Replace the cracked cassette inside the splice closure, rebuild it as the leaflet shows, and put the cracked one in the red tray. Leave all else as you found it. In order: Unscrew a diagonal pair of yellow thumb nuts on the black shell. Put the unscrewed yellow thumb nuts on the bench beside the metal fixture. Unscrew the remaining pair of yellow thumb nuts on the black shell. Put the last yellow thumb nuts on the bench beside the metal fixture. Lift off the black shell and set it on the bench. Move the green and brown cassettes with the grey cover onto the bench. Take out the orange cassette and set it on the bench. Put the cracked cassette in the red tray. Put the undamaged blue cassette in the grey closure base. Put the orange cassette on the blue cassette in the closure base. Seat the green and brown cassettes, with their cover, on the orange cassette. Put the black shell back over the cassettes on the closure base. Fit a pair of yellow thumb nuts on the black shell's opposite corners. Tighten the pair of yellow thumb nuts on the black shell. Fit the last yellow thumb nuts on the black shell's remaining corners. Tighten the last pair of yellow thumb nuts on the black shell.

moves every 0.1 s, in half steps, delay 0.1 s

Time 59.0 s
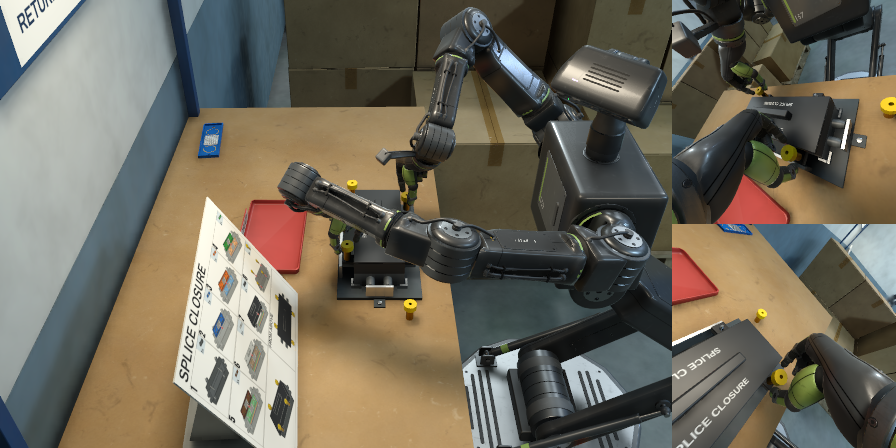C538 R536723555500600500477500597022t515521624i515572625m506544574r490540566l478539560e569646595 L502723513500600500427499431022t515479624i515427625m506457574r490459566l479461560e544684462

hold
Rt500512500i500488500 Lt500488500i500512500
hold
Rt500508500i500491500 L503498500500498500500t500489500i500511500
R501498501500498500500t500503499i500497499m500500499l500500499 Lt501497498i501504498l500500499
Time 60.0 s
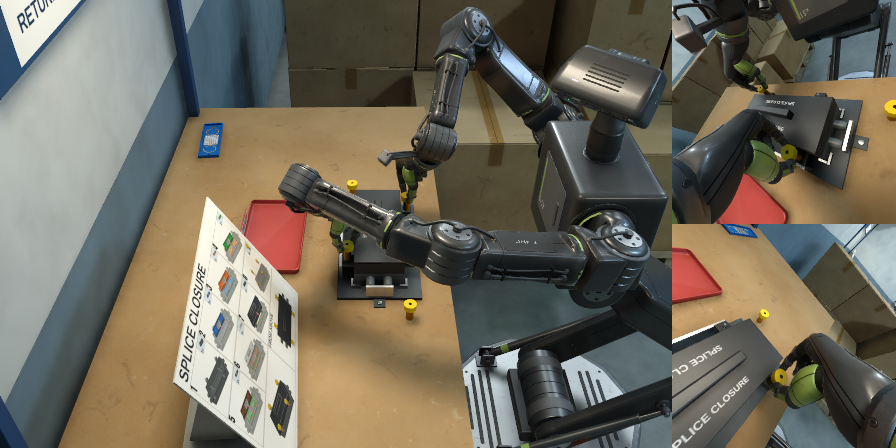C538 R536723555501600500470500595009t516529624i515563625m507544570r490540562l479540556e570646596 L502723514500600499432500427010t514471624i516436625m506457570r490460562l479461556e545684460

R501496501500426500500m500500497r500500497l500500498 L503496500500424500500m500500497r500500497l500500498
R503498500500400500500m500500497r500500497l500500498e521504576 L503496500501398501500t503486496m500500497r500500497l500500498e540478394
R501498501499392501500 L500496500501390501500
R501498501499396501500m500500497r500501497l500501498 L500496500501394501500t505486496m500500497r500499497l500499498e550456426
R501498501500402500500 L501496501501402501500
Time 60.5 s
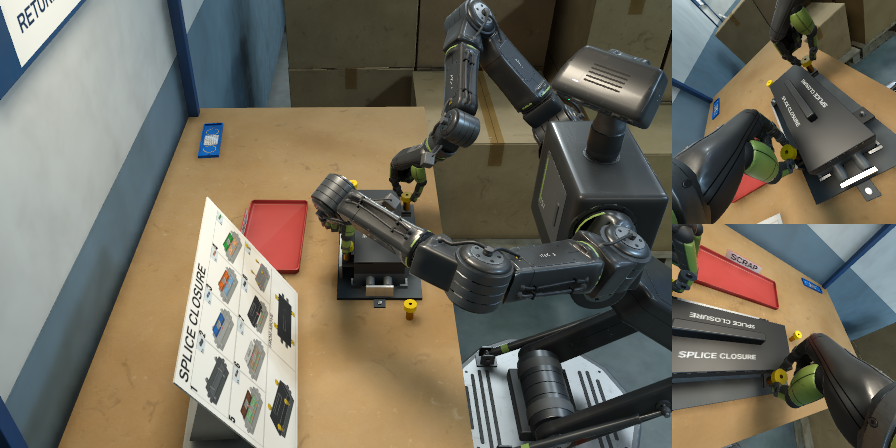C538 R536723555501600500408501539009t516529624i515563625m507544566r490540558l479540553e575649616 L502723513500600499512499401010t513471624i516436625m506456566r491459558l479460553e555676437

R501498501500408500500m500500497l500501498e526546593 L501496501501408501500e545430477
R501498501500416500500 L501496501501414501500m500499498r499499499l500499499
R501498501500420500500m500501498r500501499l500501499 L501496501501418501500e541406532
R501498501499420499500 L501496501501420501500
R501498501497420500500e519550552 L503496503499420501500t505486496m500499499r500499499l500499499e538402582
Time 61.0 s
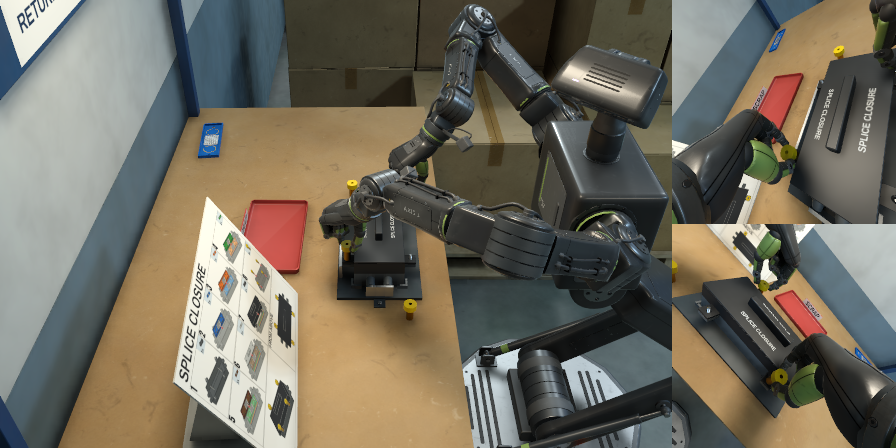C538 R536723555501600501408501460010t516530624i515563625m507545562r490541556l478542551e581663637 L502723513501600500580500440010t513471624i516436625m506456563r490458557l478459552e566654440

R501498501497420500500t499514496r499502499 L501496501499420501500
R501498501499418499500e493562530 L501496501499418501500
R501498499499416499500e473582519 L501496501500416500500e505468581
R501498499499414499500e460592503 L501498501500412500500e481504554
R501498499500406497500e450588485 L500498500500404500500e459528547
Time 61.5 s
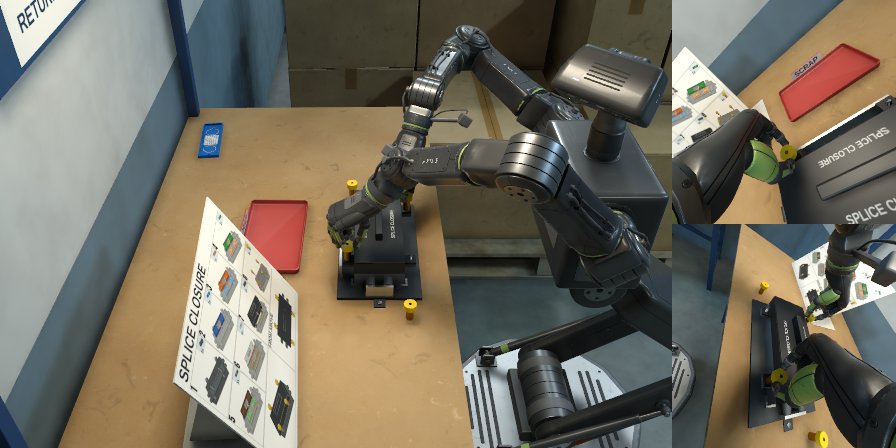C538 R536723555500600500463500407009t516530624i515564625m507545562r489543556l478542551e578681644 L502723513500600500599500514010t514471624i516436626m506455563r490457556l478458551e570642461

R503498500500396497500 L500496500500394500500e444546549
R503498500499390499500 L500496500500390500500e434562550
R503498500499388499500 L501496499499390499500e434574553
R501498499500388497500 L501498499499390499500
R503498497501396499500e441500417 L501498499499396499500t505485496i501513496
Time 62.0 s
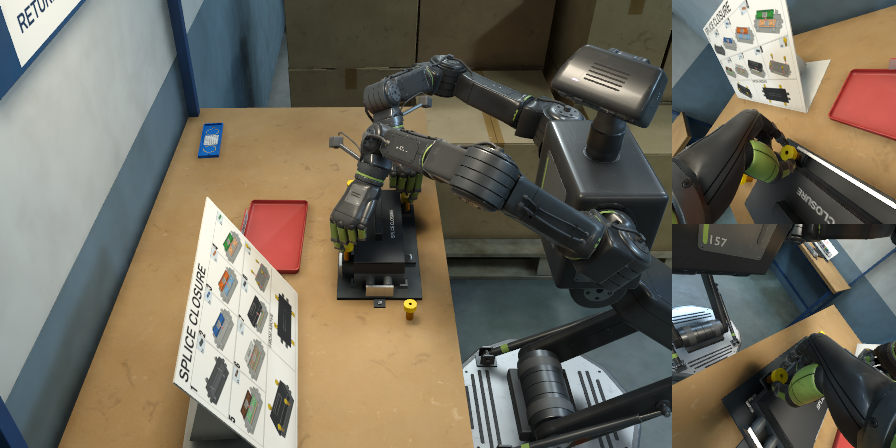C538 R536723555500600500558500419009t516531624i515565625m507545562r489543556l478542551e562692630 L502723513500600500541500591011t514471624i516437625m506455562r490457556l478458551e555656475

R504498499501434499500 L503496500499434499500
hold
R504498499501496499500
R504498499501498499500i503484496
hold
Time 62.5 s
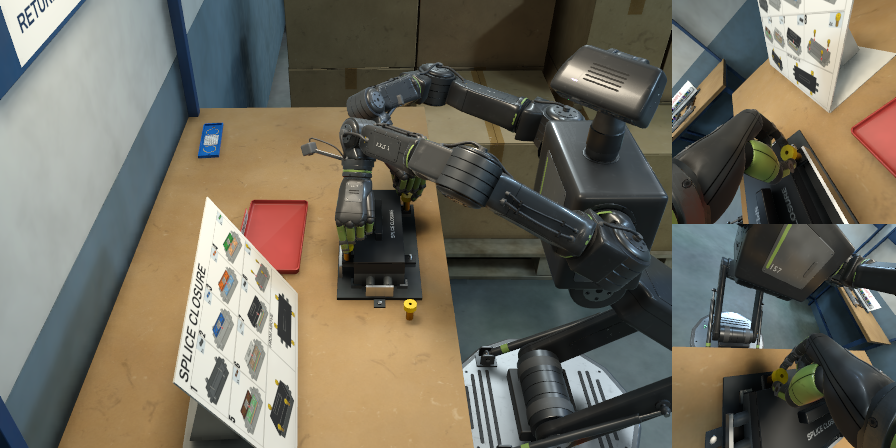C538 R536723555500600500579499439009t515531624i515564625m507545562r489543556l478542551e558691624 L502723513500600499514501599011t515471624i515436625m506455562r490457556l478458551e553660481

Rt500509498i502488497 Lt503489497i501510497
R503498500500506500500t500504499i500497499 L503496500500506500500t501496499i500503499
R503498500500520500500t500499500i499502500 L503498500500518500500t500501500i500499500
R501498499501556501500t500498500i499504500 L501498499500554500500t500503500i500497500
R501498499501590501500t501498500e549492567 L501496499500590500500t500504500i500497500
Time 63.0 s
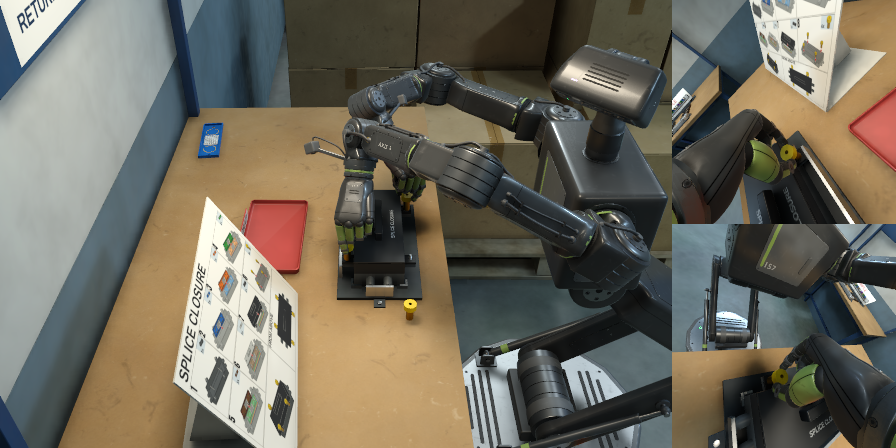C538 R536723555500600500566500425013t514528624i515566626m507545562r489543556l478542551e561691628 L502723513500600499533501595014t515473624i515434626m506455562r490457556l478458551e554658477

R501498499500608500500 L504498499500606500500e510492404
R503498497500610500500 L503498497500610500500t500501500i500498500m500501502r500501502l500501501
R500498497500608500500t500499500m500500501e560470553 L500500497500608500500m500501505r500503503
R500496497499606501500t500498500m500499503r500498502l500499502e558444538 L500498497500604500500m500501506r500502506l501502505
R501496499499600501500m500499505r500498504l501498503e554422519 L501498499500598500500m500500506r500501504l501501503
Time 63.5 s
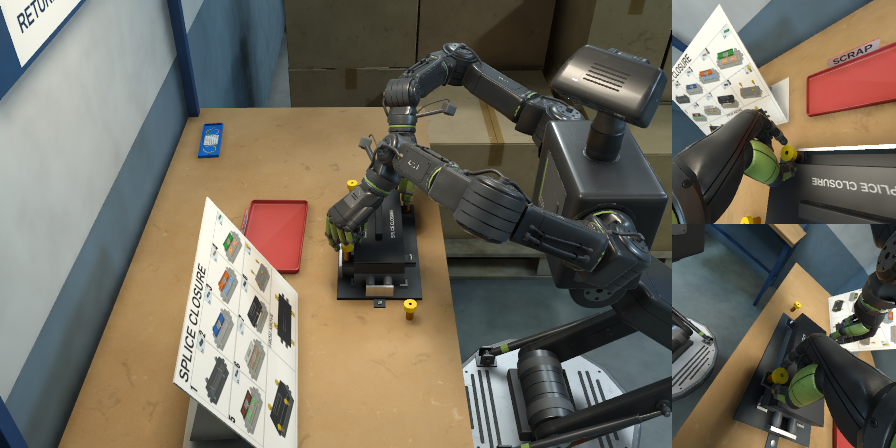C538 R536723555501600501471501404015t515526624i515568626m507545563r490542556l478542551e577683643 L502723513501600499597500523017t515475624i515431626m507456567r490460559l478459553e558659450

R501496499500590503500m500499505 L501498499501588499500m500500502r500500503l501501506
R501498499500586503500i500501500m500500505r500500503l500500502e520442488 L501498499501584499500m500500502r500500502
R501498499499586501500m499500505r500500502l500500502 L500500497501584499500m500500502r500500502l500501504
R501498499500586500500m499500505r500500502 L500500497501584499500r500500502
R501496499500586500500m500499503r500500502l500500502 L501500499503584500500m500500502r500500502
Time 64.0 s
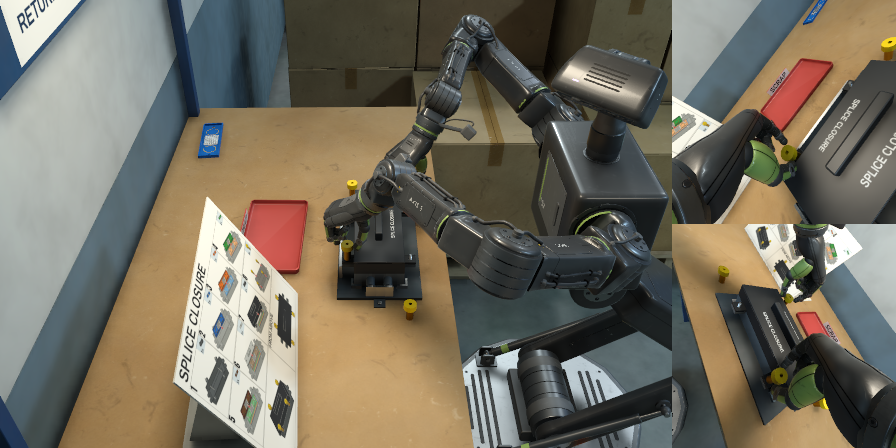C538 R536723555501600500410501456016t515525624i515569626m506543571r490541561l478540555e581666639 L502723513501600498583498444017t515475624i515431626m507456571r490460564l479461559e560671434

R501496499500586500500m500500502r500500502e477442435 L501500499501584501500m500500502r500500502e480578480
R501498499500586500500t500499500m500501502r500500502l500500502 L501498499500586500500m500500502r500500502e467598499
R500498500501592501500r500500502 L501500499500592497500m500500502e461598523
R501498501500598500500r500500502 L503502500500598497500
R503498500500604500500r500500502l501500501 L503500500500604500500
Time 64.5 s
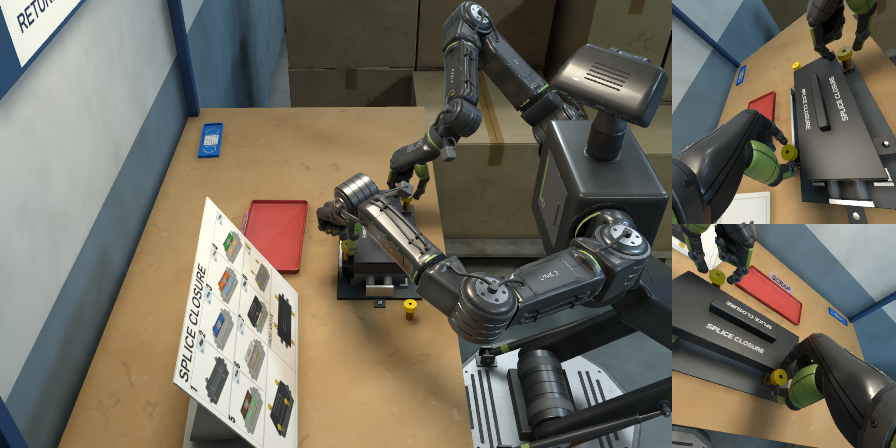C538 R536723555500600500408500538017t515525624i515570626m506544574r490541564l478540558e573652618 L502723513501600499513499401017t515475624i515431626m507456574r490460566l478461559e551692437

R504500501501604499500e475476400 L503496503501604501500
R504498501501570499500 L504498504500570500500
Rr500499501l500499501 L504498504500526500500
R506498500500504500500
L501496501499500501500
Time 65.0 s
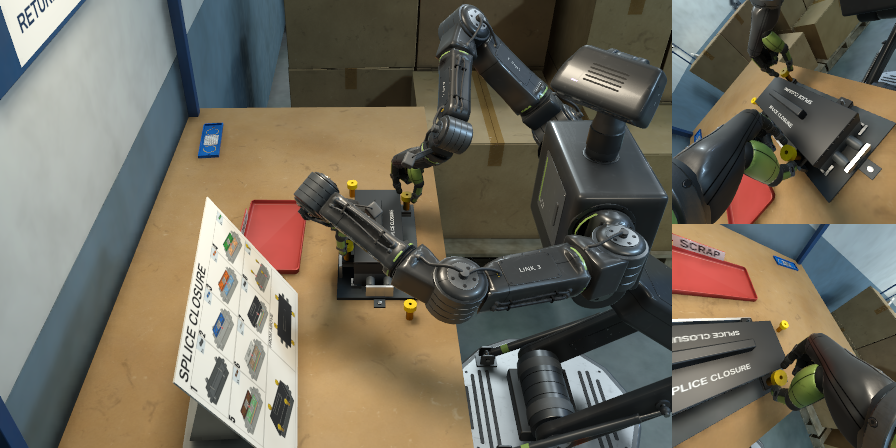C538 R536723555500600500438500578017t515524624i515570626m506544574r490540566l478539559e570648604 L502723514501600500463500407017t515475624i515431626m507456574r490460566l478461559e546694449

Rl501500500
Rt500504500i500494500 Lt500496500i500505500
R500500500t500510500 L501498501499498501500t500490500i500506500
R500500500499496499500t501504500i501494500 L501498501499496501500t500496500i500506500
R500498500499490499500t501500500 L501498501499490501500t501500500i500502500
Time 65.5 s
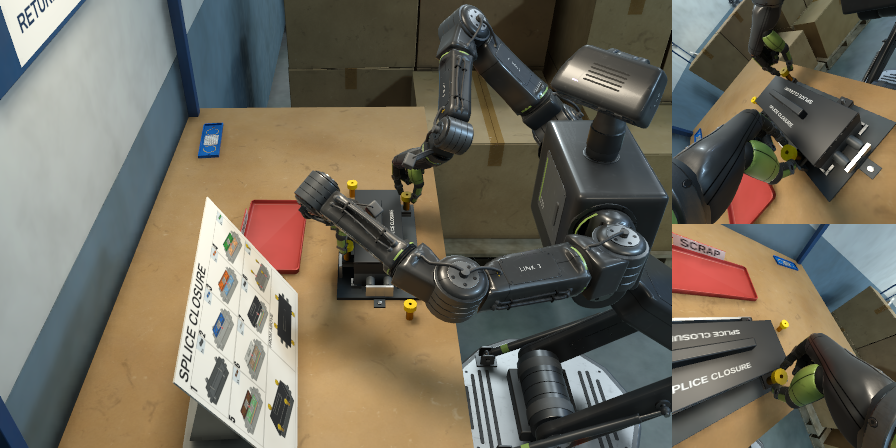C538 R536723555501600500437501578012t514528625i515566626m506544574r490540566l479539559e570649604 L502723514500600499464499407012t514472625i515434626m507456574r490460566l478461559e546693449

R501498501500480500500t501505499i501492498m500500499r500500499 L501498501500480500500t501495498i501507498r500500499
R501500501500448500500t501511497i501488496m500500497r500500497l500500497 L500498500500448500500t502488497i502511497m500500497r500500497l501499498
R500500500500412500500t501509498i501492498 L500498500499412501500t502484495i502515495e533488429
R503498500500400500500t500507498i501494498m500500497r500500497e528534597 L503498500500398503500t502485496m500500497r500500497l501500497
R503498500499402501500t500509498i501493498m500500497r500500497l501501498 L504498501501400501500m500500497r500500497l500500498
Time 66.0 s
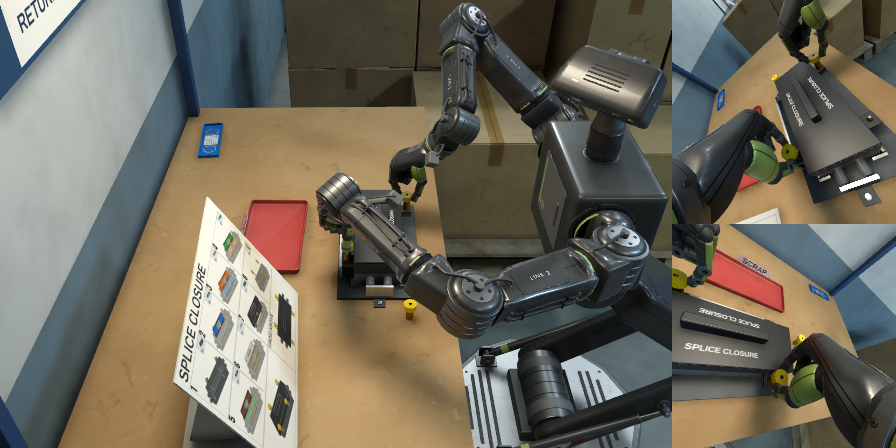C538 R536723555501600500405501531011t516528624i515563625m506544571r490540563l479539557e574653620 L502723514500600498521498402010t514471624i515436625m507456571r490460563l479460557e552691436

R501498501499406501500t500510497i502491497m500500497l501501498e531552592 L501496501501406501500m500500497r500500497l500500498
R501498501500408500500t500511497i502489497m500500497r500500497l501501498 L501498501501408501500t504485496m500500497r500500497l500500498
R501498501500410500500t499510497i501491497m500500497r500501497l500500498 L501498501503408503500
R501498501499412499500t499511497i501489497m500500497l500500498e523554556 L501496501501412501500m500500497r500499497l500499498
R501498501499414499500t500512496i502488496m500500497r500501497l500500498 L501496501499414501500
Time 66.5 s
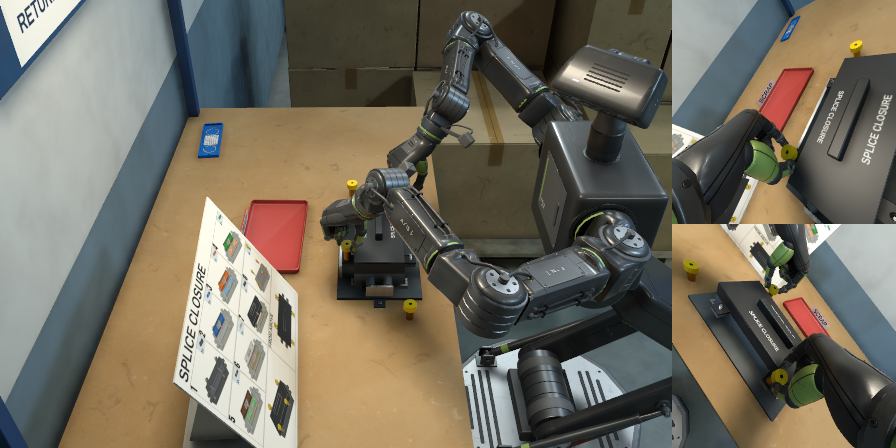C538 R536723555501600501411501455010t516529624i515563625m507544567r490540559l479540554e580665637 L502723513500600499584499445010t513471624i515437625m507456567r490460560l479460554e556684432

R500498500497414500500t499513496i502486496m500500497l500501498e497560528 L501498501499414501500t505485496m500500497l500499498
R500498500497414500500r500501498e478582517 L500498503500412503500i502513496m500500497r499499498l500499498
R501498501500410500500i502487496m500501498r500501499l500501499e459592499 L500496503500410503500
R501498501500402500500e449586481 L501496501500402500500
R501498501499394499500 L501498501500394500500m499499499r500498499
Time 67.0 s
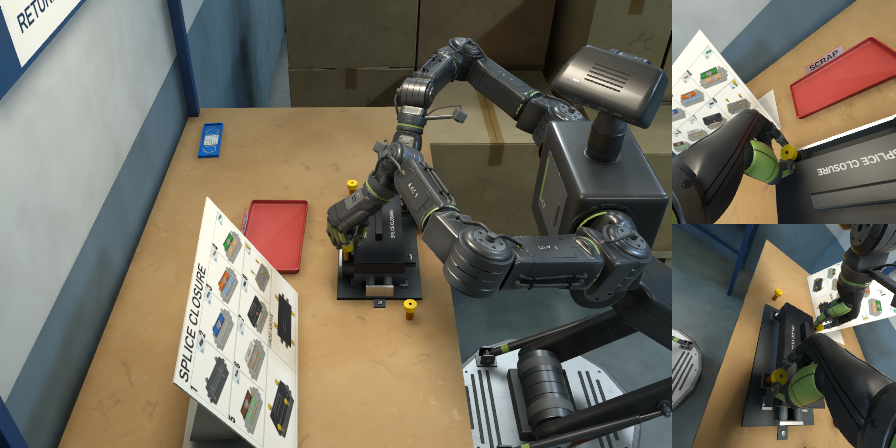C538 R536723555500600501482501402010t516529624i515563625m507545563r490542556l478542551e574688642 L502723513500600500594500534010t513471624i515437625m507456563r490459556l478459552e551674449

R503498500500390497500r500502499 L500498503497392500500e487462608
R501498499500388497500 L501498501497390500500e498452613
R503498500500388497500 L501498501499388501500e505462612
R503498500500398500500e447498423 L501496501499400501500e507480599
R501498499501438499500 L501496501500440500500
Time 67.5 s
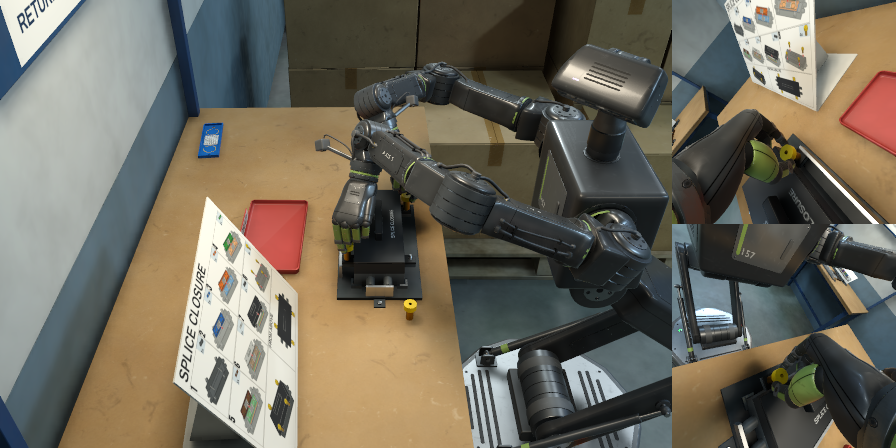C538 R536723555500600499573499432010t516530624i515564625m507545563r490543556l478542551e559693625 L502723513500600499523501597010t513471624i515437625m506455562r490457556l478459551e550665476

hold
Rt498511497i503485495
Lt506486496
Rt499508498i502489497 Lt504490498i501510498
R503498500501506501500t500503499i500497499 L500496500500506500500t501497499i500503499
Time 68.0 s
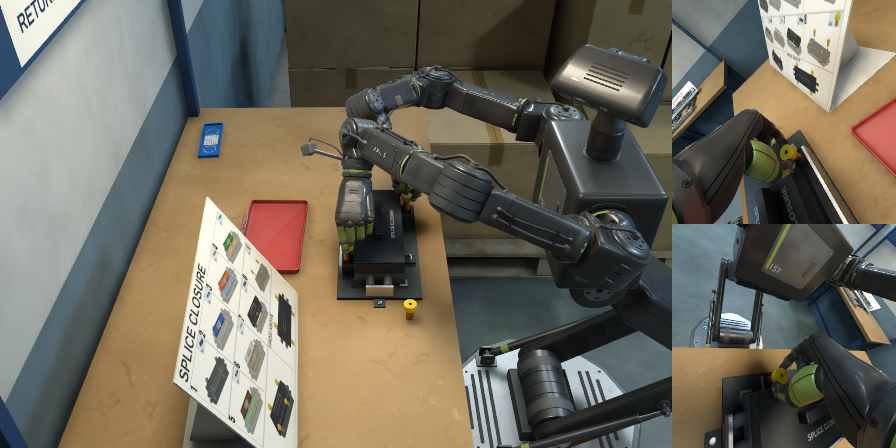C538 R536723555501600500579499439010t515530624i516564625m507545563r490543556l478542551e558693623 L502723513500600499513501599010t513471624i515436625m506455562r490457556l478459551e550666478

R503498500501522501500t501499500i499502500 L500496500499522499500t500501500i500499500
R501498499500560500500t501497500i499504500 L500498500499558499500t500503500i500497500e511478463
R501498499500594500500 L500498500500592500500t500503500i500497500
R503496500500608500500e562482574 L504496499500608500500
R503496497500608500500 L504496499501610499500
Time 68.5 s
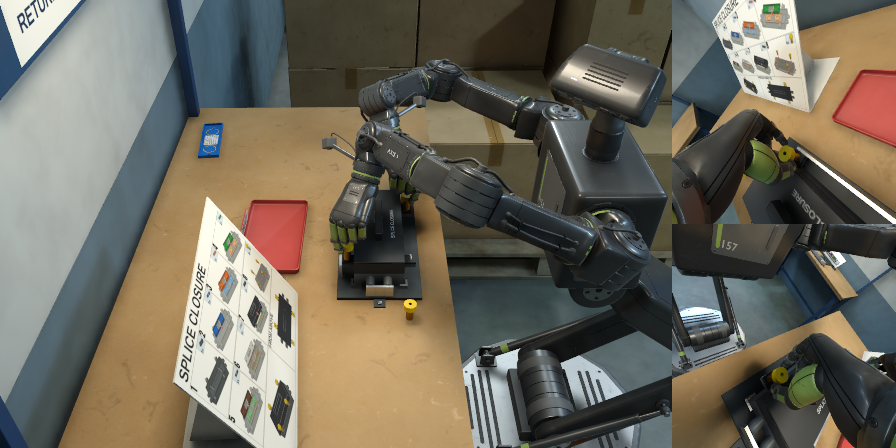C538 R536723555501600500529500404015t516527624i515568625m507545563r490543556l478542551e567691636 L501723513500600498568501573016t513475624i515432626m506455562r490457556l478459551e553661465

R503496497500604500500i500501500m500500501 L503498497500604497500t501501500i500499500m500501505r500502504l500501502e520504405
R503498497500600500500m500499503r500499502l500499501e550458535 L500498497500598500500m500502507r500501504l501502506
R501498499500594500500t499499500m500499506r500496504l500499503 L501498499500594500500r500502507
R501496499499590501500m500500506r500499505l500499503 L501498499501590499500t501500500m500500503l500500502
R501498499499590501500t499498501r500499503l501499505 L501498499501588499500m500500502r500500503l500500502e513538432
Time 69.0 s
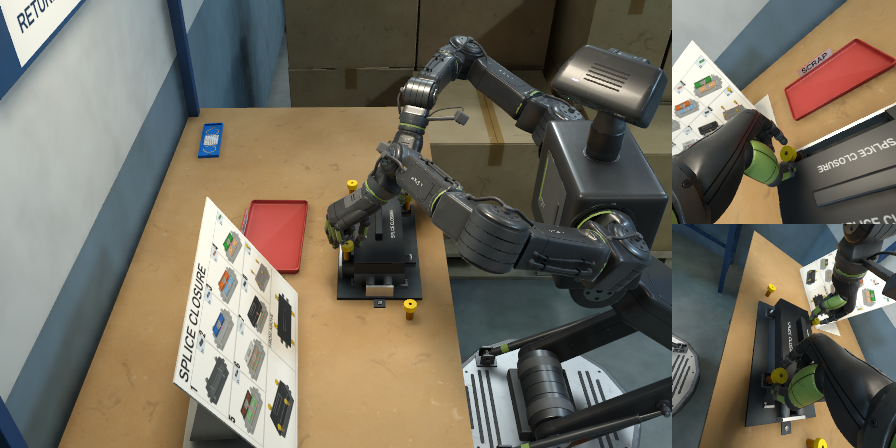C538 R536723555501600500441501419016t516526624i515569625m507544568r490541559l478541554e579681644 L502723514500600498599499490016t514475624i515431626m506457569r490460563l479460557e557666441

R501498499500590500500m500501503r499501505l500500503 L500500497501588499500m500500502r500500502
R501498499500588500500l500500503 L500500497501588499500m500500502r500500502
R501498499501588501500m499500502e473448448 L500500497501586499500m500500502r500500502l500500502
R501498499501586501500m499500502r500500502 L500498500501584499500m500500502r500500502e483568489
R503498500501588499500l501500501 L501498501500586500500m500500502e470590505
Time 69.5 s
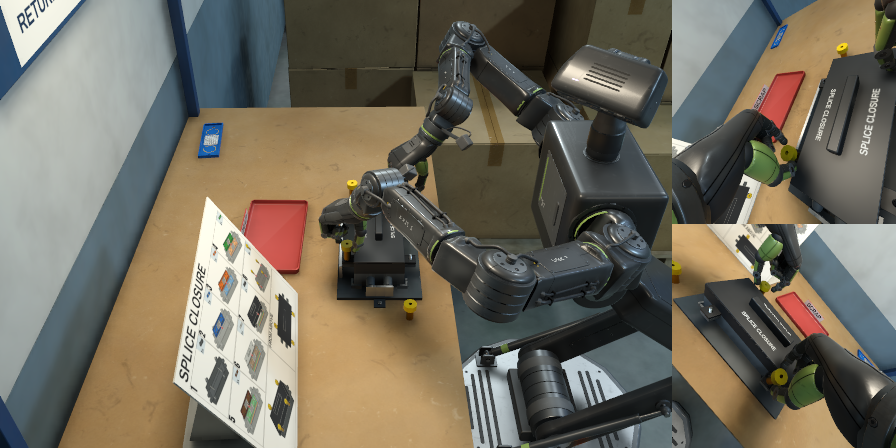C538 R536723555500600500401500488018t515524625i515570625m506545572r490541564l478540558e574668634 L502723514500600498560498420016t515475624i515431626m506458571r490459566l478461559e557680432

R501498499501594499500e464442411 L501500499499592499500m500500502l501500500e459596530
R501498499501600499500m500499501r500499501e469442400 L501500499500600497500m500499502
R503498500501604499500l500499501 L503500500500606497500
R504498501503602500500m500499501e485454401 L503498503500602500500
R504498501503566500500m500500502e499460432 L504498504500564500500
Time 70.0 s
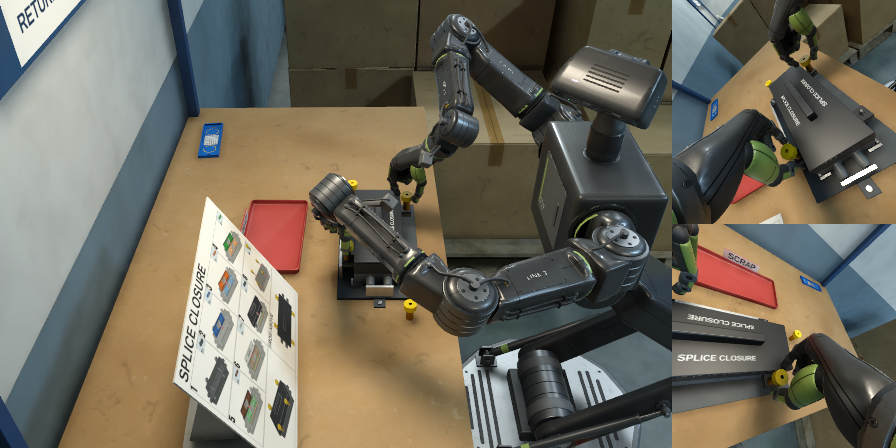C538 R536723555501600500424501565018t515524625i515570625m506544573r490540566l478540559e567658614 L502723514501600498482499402016t515475624i515431626m506457574r490460566l479461559e548694442

L504496501500524500500
Rm500500501 L503496500
hold
hold
hold
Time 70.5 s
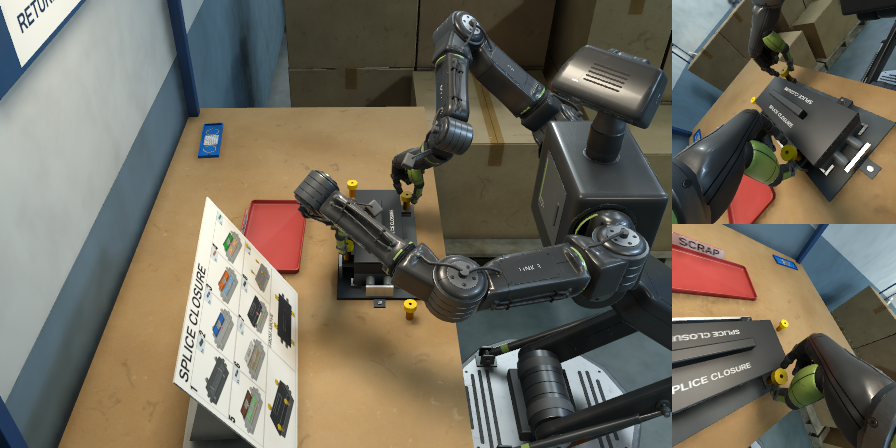C538 R536723555501600501438500579017t515524625i515570625m506543574r490540566l478539559e567653606 L502723514500600499463499407017t515475624i515431626m506457574r490460566l479461559e546694450

R501498501499498501500t500506500i501490500 L503498500500498500500t500491501i500506500
R501498501497496500500 L504498501500496503500
R501498501499490499500t500506500i500494500 L504498501500490503500t500495500i500506500
R501498501500478500500t500504499i500497499 L503498503500478500500t501495498
R501498501499444501500t501510497i501491497m500500498r500500498l501500499 L501500501500444500500t502490497i501508498m500500499r500500498l500500499
R501498501499410501500t501515495i502486495m500500497r500500497l501500497e523522579 L501500501501410501500t503484495i502513495m500500497r500500497l500500497
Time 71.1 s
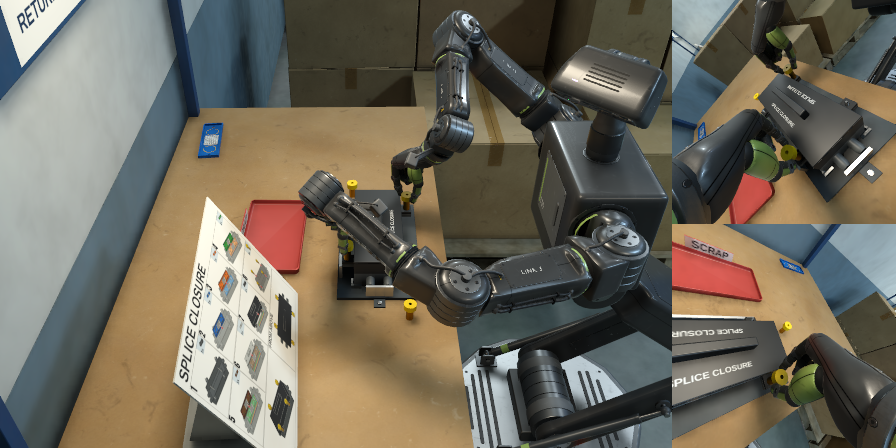C538 R536723555501600500427501569012t516527625i515564626m506544574r490540566l478539559e568654612 L502723514500600498477498403011t514472625i515435626m506457574r490460566l479461559e548694443

R504498501500400500500i502488496m500500497 L504498501501400501500t503483495i502514495
R503498503499402501500t499515496i502487496m500500497r500500497l501501497 L503496500501402501500m500500497r500500497l501500497
R501498501499406501500m500500497r500500497e536552592 L501496501501404501500m500500497r500500497
R501498501499406501500m500500497l501501498 L503496503501406501500m500500497l501499498
R501498501499408501500t498514496m500500497r500500497l500500498 L501496501501410501500t505484496m500500497r500500497l500500498
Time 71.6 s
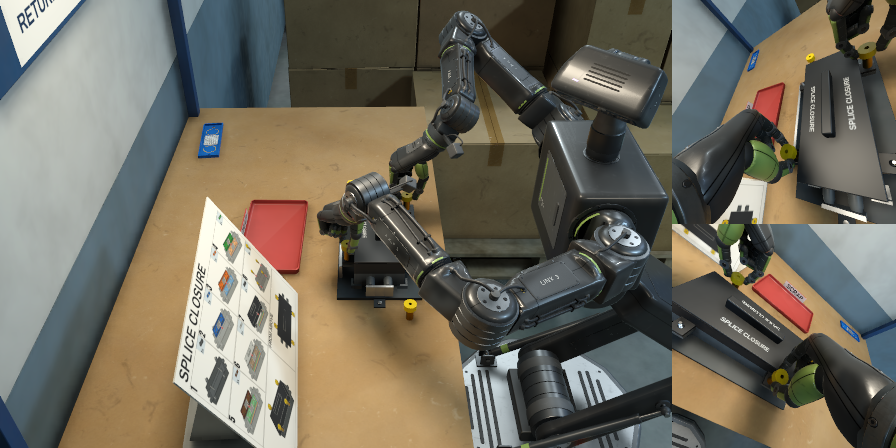C538 R536723555501600500401501486009t517529624i515563625m506544570r490540561l479540555e577666635 L502723513500600498563498422009t513470624i515436625m506457569r490460562l479460555e555688431

R500498503499412501500 L500496503501412501500
R500498503499414501500m500500497r500501497l500500498e517544537 L500496503500414503500m500500497r500499497l500500498
R500498503500416500500 L501496501500416503500
R500498503499416499500m500500497r500501498l500501498e483568511 L500496503500414500500m500500497r500499498l500499498
R499498501497414500500e465590499 L500496503500412500500
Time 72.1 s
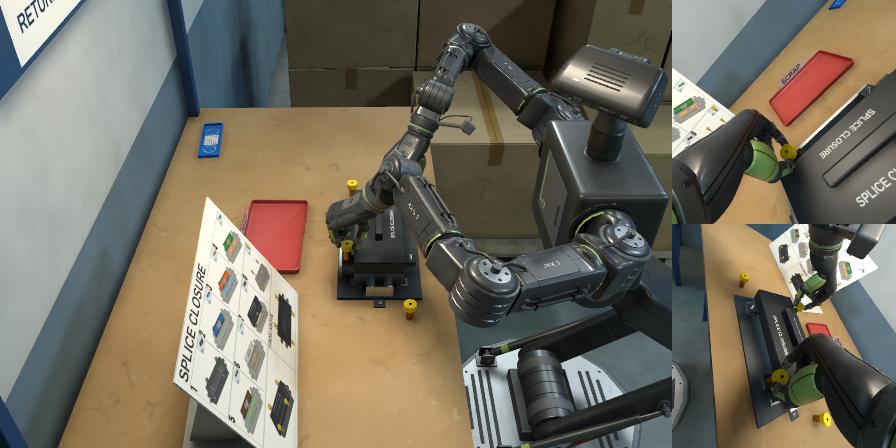C538 R537723555501600501442501418009t517529624i515563625m506544565r490541558l479540552e579680644 L502723513500600500600500492009t513470624i515436625m507456565r490459558l479460553e552680441

R500498503497406500500 L500496503499406501500m500499498r499499498l500499499
R500498503500398500500t497514496i502486495m500501498r500501499l500501499 L501496501499400501500e477472592
R499498501500392500500 L501498501500394500500e491446603
R500498500499388499500 L501498501499390499500t506484495r500499499e505432612
R500498500499390499500t497512496r499502499 L501496501497390500500e514440617
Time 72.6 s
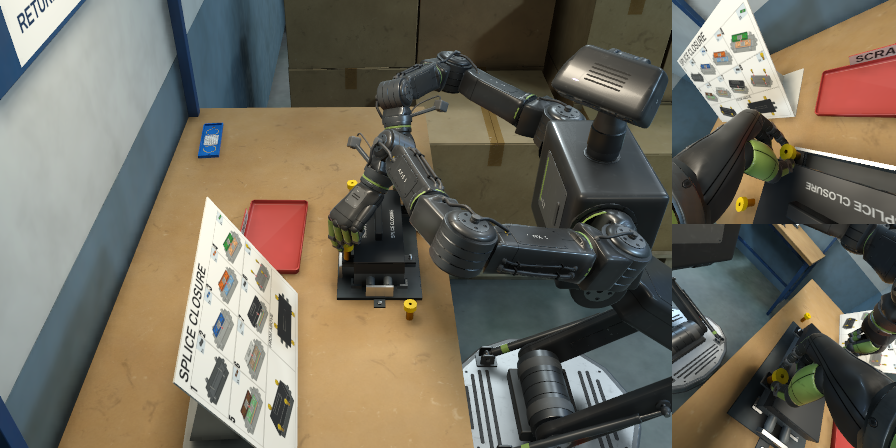C538 R537723555500600500531500405009t517530624i515564625m506545562r490542556l478542551e565692634 L502723513500600500567500575009t513470624i515436625m507455563r490458556l478459551e549669465

R500498500499396499500 L500496500499396501500e510472602
R500496497500434500500 L500494500499434501500t506486496l500499500
R500496497500476500500 L501496499500476500500
hold
hold
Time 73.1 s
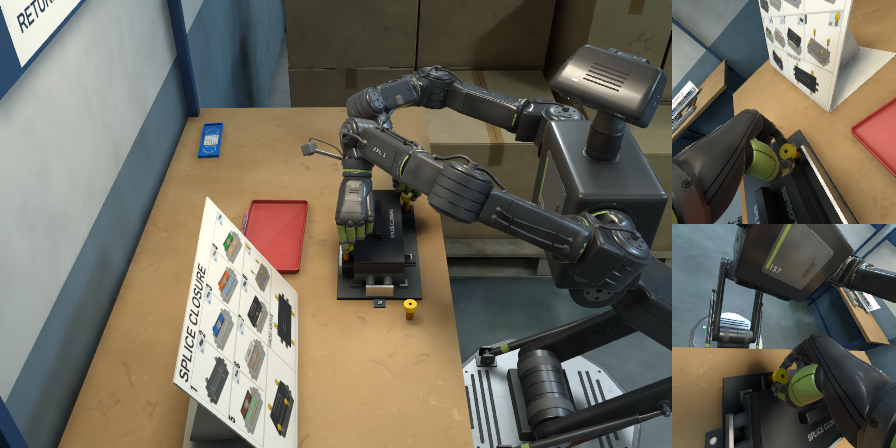C538 R536723555501600499579499439010t515530624i515564625m506545562r489543556l478542550e558693623 L502723513499600499513501599009t514469624i515435625m507455563r490457556l478458551e550666478

R500498497503506500500t499509498i502488497 L500496500500506500500t504489497i502511497
R500498497503518500500t500503499i501496499 L500496500499518499500t501496499i500504499
R500498497500556500500t500499500i500501500e527492541 L499496499500554497500t500501500i500499500
R500498497500592500500t500497500i500503500 L499496499501590499500t499503500i500497500e516472432
R501496499500608500500t500497500i500503500 L501496499500608500500t500504500i500496500
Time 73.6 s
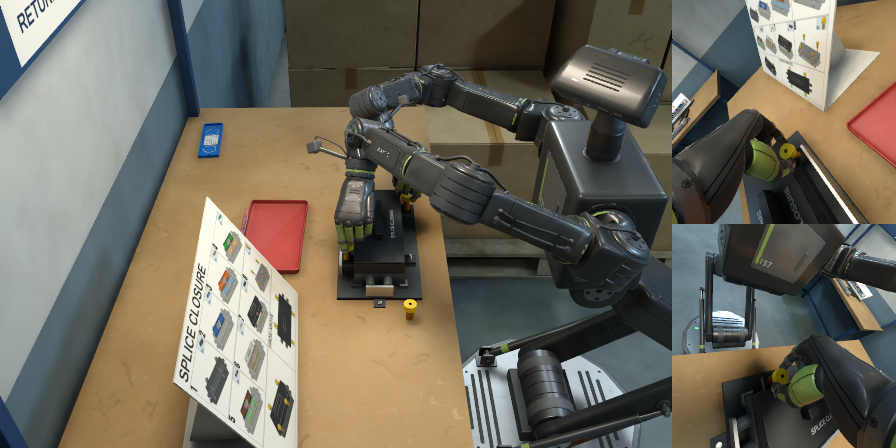C538 R536723555501600500558500419012t516528624i515566625m506545562r489543556l478542550e564691631 L502723513500600499540501592012t514471624i515433626m507455563r490457556l478458551e552663470

R501496499500610500500 L503496497499610499500
R501498499500606500500 L503498497499606499500t500503500i500499500m500500501r500500501e519504404
R501496496499602501500e553462540 L501498499500600500500m500501505r500501502l500500503
R503496497499596501500t500499500i500501500m500499504r500498504l500498503 L501498499501594499500t501501500m500502507r500502506l501502505
R501498499499590501500m500498507r500499504l500499503 L503498497501590499500m500501507r500501504l501503506
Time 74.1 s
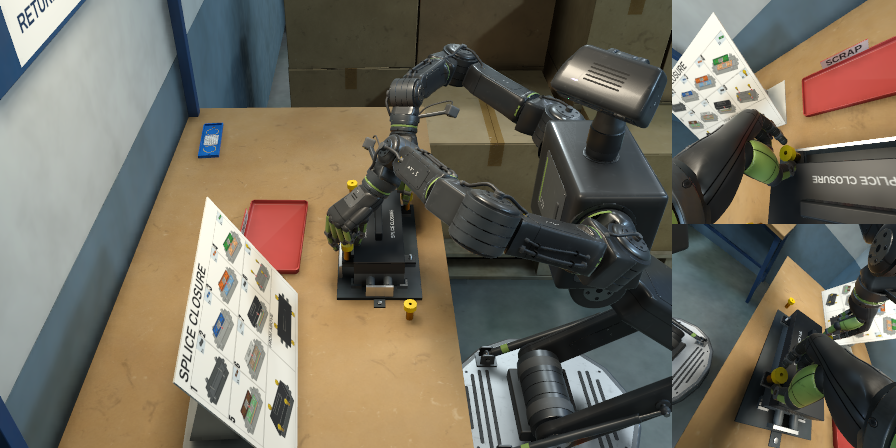C538 R536723555501600500465500406016t516526624i516568625m506545562r489543556l478542551e578684644 L502723514500600498598500518017t514475624i515430626m507456566r490458557l478458553e556664446

R501498499500588500500m500498508r500498507l501498506e513456496 L500498497500588500500m500500505l500501503e516536432
R501498499500590500500m500500506r500500504l501499503 L500498497500588500500m500499504r500502503l500500502
R501496499500590500500m500501504r500500503 L501498499501588499500m500500502r500502504l500500502
R501496499500588500500i499500500m500500502r500500502l500500502 L500498497501586499500m500500502
R500498500500586500500m500500502 L499498499501586499500r500500502
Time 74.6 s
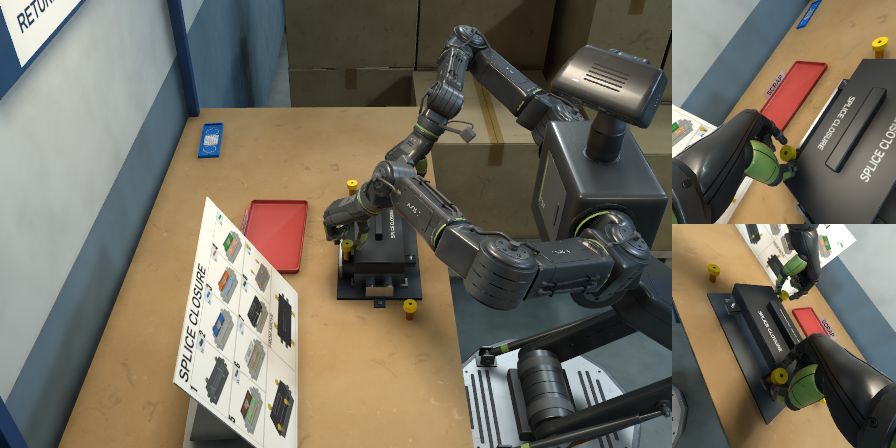C538 R536723555501600500411501455016t516525624i516569625m506543572r490542563l478540556e578674640 L502723514500600498584499445017t515475624i515430626m507457573r490461563l478460558e558673434

R503500500500588500500m500500502r500500502e464446428 L500498500501588499500r500499501e475576503
R503498500500592500500l501500502e465440413 L503498500500592500500r500499501l501501501e463590523
R501498499501598499500r500499501e469440403 L503502497499598499500
R503498500501604499500 L501502499499604499500
R504498501501604499500r500499501e483452397 L503498503501604499500
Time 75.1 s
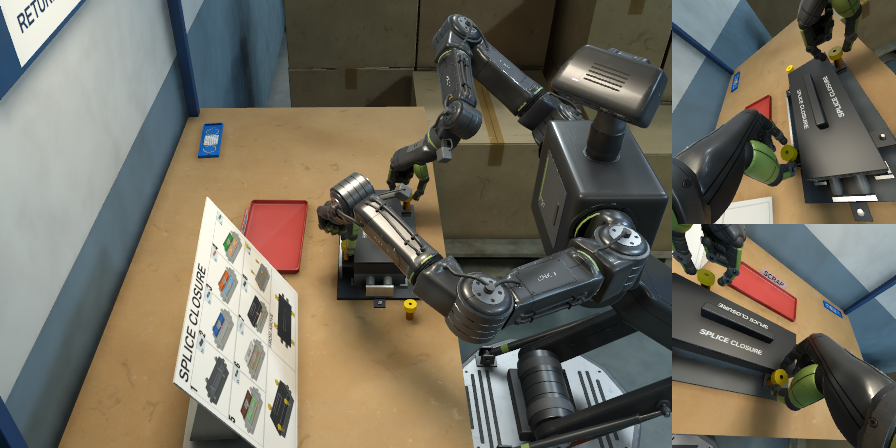C538 R536723555500600499412501547016t515525624i515569625m506543574r490541565l479540559e567658615 L502723513500600498504498400017t515475624i515430626m507457574r490460566l479461560e549692441

R504498501501570499500 L504496504501568499500
Re501482470 L506496503500526500500
L504496501
R503498500500500500500
L500498500499500501500
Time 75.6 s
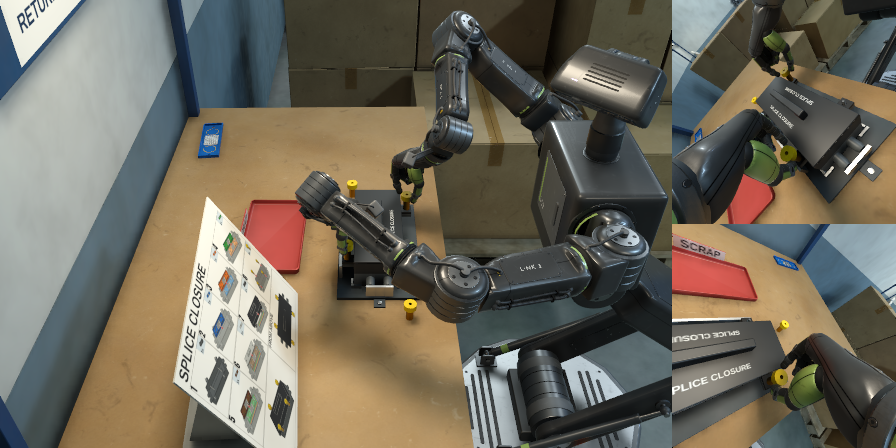C538 R536723555500600500438500578016t515525624i515569625m506543574r490540566l479540559e567653606 L502723514500600499464500407017t515475624i515430626m507457574r490460566l479461560e546693449

hold
Rt499504500i500495500 Lt500496500i500506500
R503500500t499509500i500494500 L501498501500498500500t500495500
R503500500500496500500t500506500 L500498500500496500500i500506500
R503498500501490499500t500498500i501494500 L500498500500490500500t500501500i501506500
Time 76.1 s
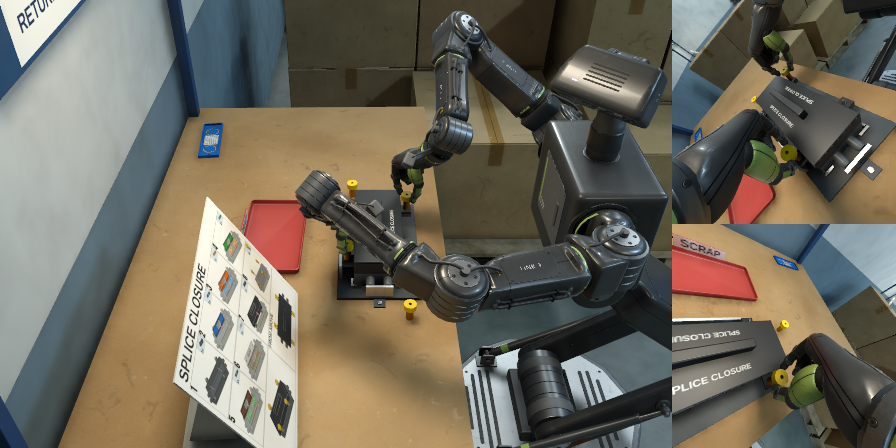C538 R536723555500600500438500578011t515528625i515565626m506543574r490540566l479540559e567653606 L502723514500600499465499406012t515473625i515435626m507457574r490460566l479461560e546693449

R503498503500480500500t501503499i501494499 L501498501500480500500t500495499i501506498
R501500501499448499500t501509498i502489497m500500497r500500498l500500498 L501500501499448501500t501490497i502511496m500500497r500500497l500500498
R503500500499412499500t501513497i502488496r500500497 L501500499499412501500t502484496i502514495l501500497
R503498500499400501500t500510497i501491497m500500497l501500497e531532594 L501496499500400503500i502512496m500500497r500500497
R503498500499402501500t500510497i502490497m500500497r500500497 L503496500501402501500i502513496m500500497r500500497l501499497
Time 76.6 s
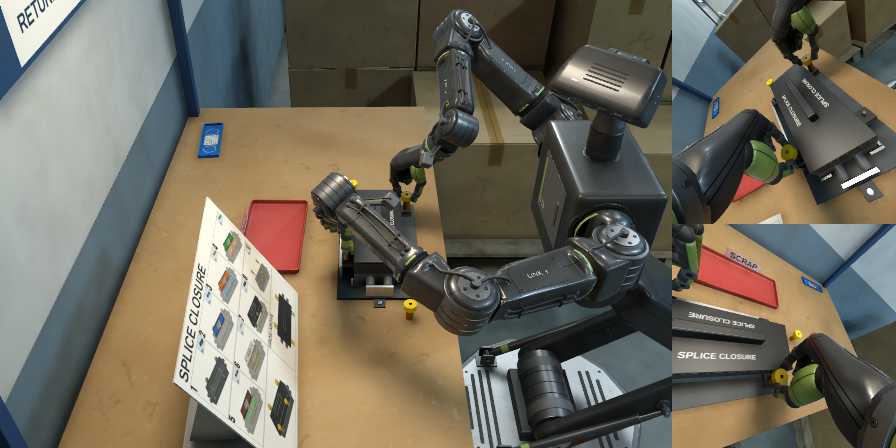C538 R536723555501600500408501539009t516529624i515563626m507543572r490540564l478540558e571658621 L502723514500600498513498401009t514471624i516437625m507457571r490460563l479461557e552691436

R503498500500406500500t500511497i502488496m500500497r500500497l501501498 L503498500503404503500m500500497r500500497e528460466
R503498500500408500500t500512497i502486496m500500497l500500498 L501498501501408501500m500500497r500500497l500500498
R503498500499410501500t500513496i502486495m500500497r500500497l500500498e533554566 L501496501501410501500m500500497r500500497l500500498
R501498501497410500500m500500497l500500498 L501498501501410501500
R501498501499412499500m500500497r500501497l500501498 L501498501501410501500t504486496m500500497r500499498l500499498e486474534
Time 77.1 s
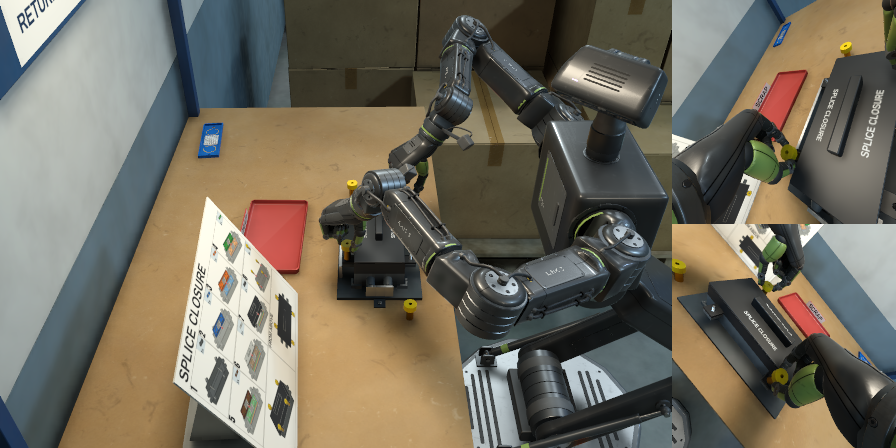C538 R537723555501600500411501454009t516529624i515563625m507544567r490540560l479540554e580672641 L502723513500600499584499446009t514471624i516438625m507457567r490460559l479460554e556681433

R500498500499414499500m500500497l500501498 L501496501501412501500
R501498499497414500500e483568511 L501496501500414500500
R501498499497412500500m500501498r500501498l500501498e465588499 L501498501500414500500t505486496i501512496m500499498r499499499l500499499
R501498501500406500500 L501498501500406500500
R501498501500400500500 L501498501500398500500e477474595
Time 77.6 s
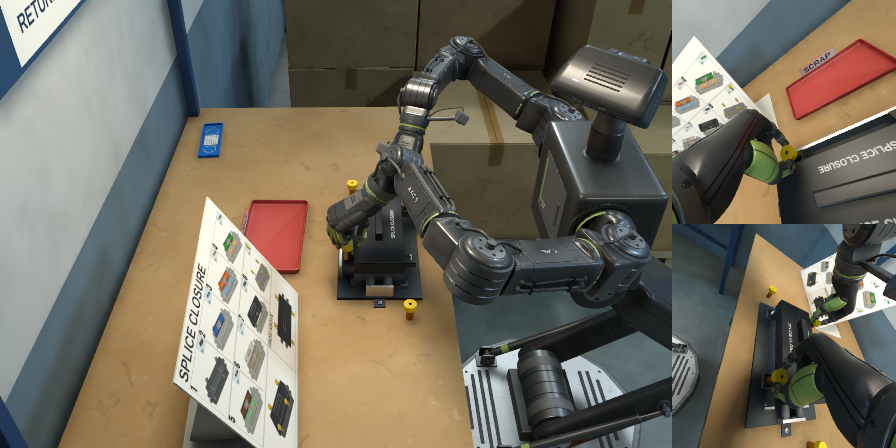C538 R536723555501600500473500404009t516529624i515563625m507544563r490541557l478541551e574689642 L502723513500600500597500525010t513472624i516438625m507456564r490459557l479459552e550675449

R503498500500394500500t499512497r500502499 L501498501499392499500t506485496m500499499r500499499l500499499e488458606
R501498501500390500500 L503498503499392499500e500450612
R501498501500388500500 L501498501499390499500e507458613
R501498499500396500500 L501496501500396500500e507478605
R501498499500436500500 L501496501499434501500
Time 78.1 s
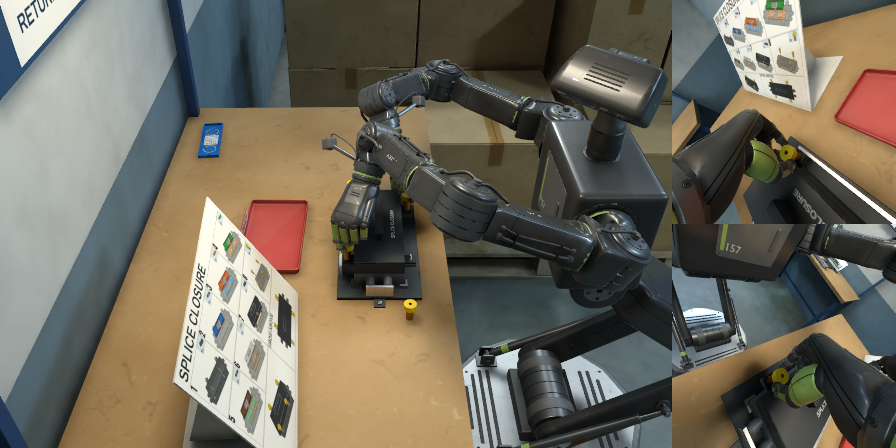C538 R537723555501600500566499425009t515530624i515564625m507545563r490543555l478542551e559693625 L502723513500600499531501595010t514471624i515437625m507455562r490458556l478458551e550665476

R501498499500478500500 L501496501500476500500
hold
hold
L501498499500500500500
hold
